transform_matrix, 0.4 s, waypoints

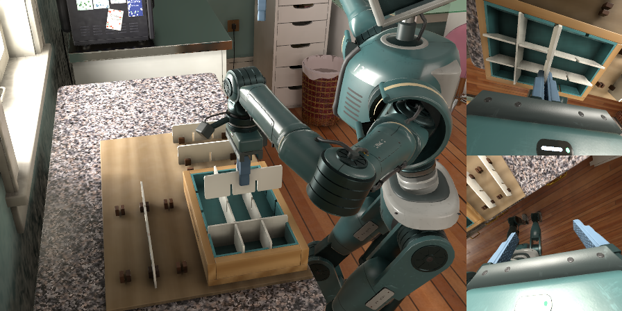R 360 -280 325, 0 0 -100, 6 -100 0, 110. L 360 259 138, -1 4 -100, 35 -94 -4, 3. Base. Camera 286 1167 773, 9 -84 -54, -99 -11 0
right matrix: 0.998 0.059 0.004 0.360 0.059 -0.998 -0.001 -0.280 0.004 0.001 -1.000 0.325; gripper: 0.110
left matrix: 0.937 0.349 -0.008 0.360 0.349 -0.936 0.038 0.259 0.006 -0.039 -0.999 0.138; gripper: 0.003
base: 0.000 0.000 0.000

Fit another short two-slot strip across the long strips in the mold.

left matrix: 0.946 0.326 -0.004 0.367 0.326 -0.946 0.007 0.262 -0.002 -0.008 -1.000 0.128; gripper: 0.000
